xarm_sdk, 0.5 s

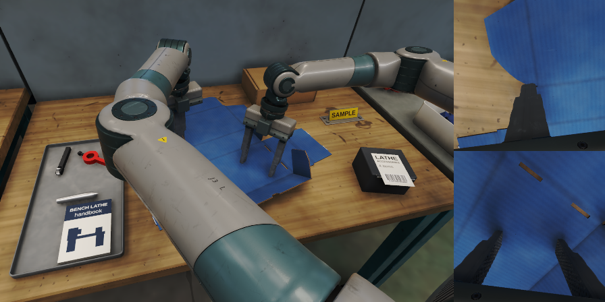R 592 -54 17, -8 19 -98, -91 -41 0, 82. L 780 99 47, 0 0 -100, -6 -100 0, 0. Base. Camera 180 366 612, 58 -43 -69, -55 -83 5
right.set_servo_cartesian([591.8, -53.7, 16.9, -180.0, 11.8, -65.9])
right.set_gripper_position(545)
left.set_servo_cartesian([779.6, 98.6, 47.3, -179.9, 0.0, -3.2])
left.set_gripper_position(0)
base.move(0.0, 0.0, 0.0)

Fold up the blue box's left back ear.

right.set_servo_cartesian([590.3, -53.3, 8.5, -180.2, 12.0, -65.6])
right.set_gripper_position(546)
left.set_servo_cartesian([738.3, 101.3, 87.3, -180.3, -3.1, -3.2])
left.set_gripper_position(3)
base.move(0.0, -0.1, 0.0)
